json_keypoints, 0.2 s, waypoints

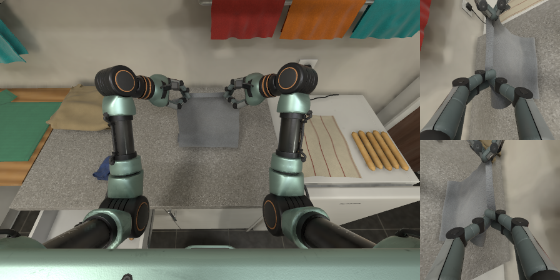R 596 -64 392, 49 58 -65, 79 1 61, 0, tips 0 -7 145, 12 -1 145, -12 8 146. L 595 83 390, 51 -57 -65, -79 0 -62, 0, tips 0 5 145, 12 2 144, -12 -8 147. Base. Head 0 56. Camera 125 0 829, 55 0 -83, 0 -100 0
{"right": {"points": [536.9, -133.3, 470.0, 588.3, -64.1, 386.0, 604.1, -63.9, 398.2], "thumb": [0.0, -6.7, 145.3], "index": [11.5, -1.2, 144.6], "middle": [-11.5, 8.1, 146.3]}, "left": {"points": [533.8, 150.5, 467.6, 587.2, 82.7, 383.7, 603.0, 82.7, 396.0], "thumb": [0.0, 5.3, 145.2], "index": [11.5, 2.4, 144.3], "middle": [-11.5, -8.0, 146.7]}, "base": [0.0, 0.0, 0.000], "head": [0.000, 0.980]}

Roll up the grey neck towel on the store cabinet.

{"right": {"points": [544.8, -132.3, 459.7, 596.7, -64.0, 375.2, 612.6, -63.9, 387.4], "thumb": [0.0, 9.3, 136.5], "index": [11.5, -8.3, 140.5], "middle": [-11.5, -4.0, 140.9]}, "left": {"points": [541.1, 149.8, 456.6, 595.8, 83.1, 372.5, 611.4, 83.2, 385.0], "thumb": [0.0, -10.3, 136.7], "index": [11.5, 8.8, 140.9], "middle": [-11.5, 6.0, 140.8]}, "base": [-0.1, 0.0, 0.000]}
